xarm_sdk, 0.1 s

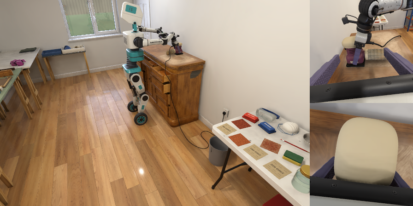R 666 -22 977, 37 1 -93, 2 -100 0, 98. L 593 150 1125, 17 -94 -31, -99 -17 -1, 128. Base. Camera -570 -2288 1669, 30 80 -52, 93 -37 -4
right.set_servo_cartesian([666.4, -22.2, 977.1, -179.8, -21.5, 1.0])
right.set_gripper_position(648)
left.set_servo_cartesian([592.7, 150.2, 1125.1, -177.8, -71.9, -82.3])
left.set_gripper_position(850)
base.move(0.0, 0.0, 0.0)

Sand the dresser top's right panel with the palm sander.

right.set_servo_cartesian([680.8, -23.0, 953.2, -180.0, -19.7, 1.0])
right.set_gripper_position(583)
left.set_servo_cartesian([596.5, 150.3, 1122.2, -178.7, -71.9, -81.5])
